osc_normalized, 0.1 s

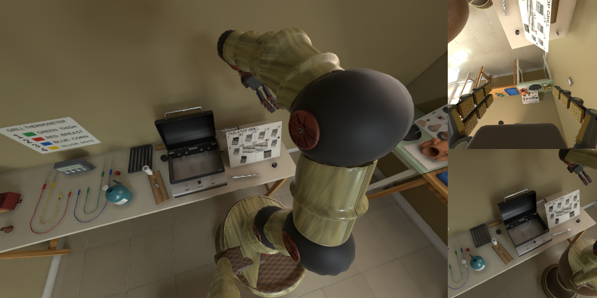R 479 -192 647, -16 -66 -73, 97 -25 2, 132. Base. Camera 42 170 1071, 51 -17 -85, -31 -95 0

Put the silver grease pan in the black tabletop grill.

[0.002, 0.001, -0.002, 0.000, -0.001, -0.001, -1.00, 0.000, 0.000, 0.000]
